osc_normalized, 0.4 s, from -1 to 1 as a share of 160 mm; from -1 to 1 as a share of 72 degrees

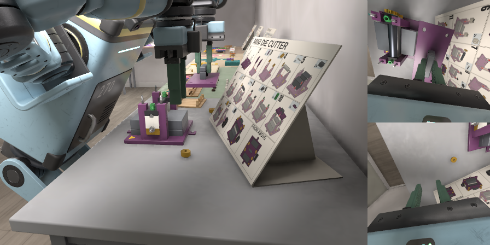R 371 -284 187, 0 -1 -100, 1 100 -1, 37. L 391 -13 193, 0 0 -100, 100 0 0, 16. Base. Camera 477 -790 311, -18 93 -33, 98 17 -4

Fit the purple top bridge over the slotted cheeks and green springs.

[0.000, 0.000, 0.000, 0.000, 0.000, 0.000, 0.34, 0.000, 0.000, 0.000, 0.000, 0.000, 0.000, 0.87, -0.430, 0.005, 0.002]
